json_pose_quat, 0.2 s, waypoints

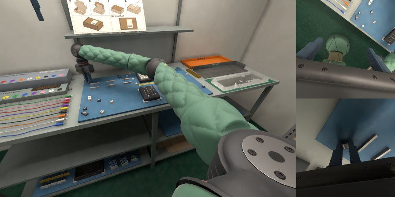R 998 -229 29, -1 0 -100, -85 -53 0, 17. L 641 -27 436, 0 0 -100, 0 -100 0, 110. Base. Camera 131 -57 461, 61 -51 -60, -64 -77 1
{"right": {"position": [0.998, -0.229, 0.029], "rotation": [0.002, 0.874, -0.485, -0.002], "gripper": 0.017}, "left": {"position": [0.641, -0.027, 0.436], "rotation": [0.001, 1.000, 0.000, 0.001], "gripper": 0.110}, "base": [0.000, 0.000, 0.000]}

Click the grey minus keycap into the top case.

{"right": {"position": [0.992, -0.234, 0.046], "gripper": 0.012}, "left": {"rotation": [-0.001, 1.000, 0.000, -0.001]}, "base": [-0.001, 0.000, 0.000]}
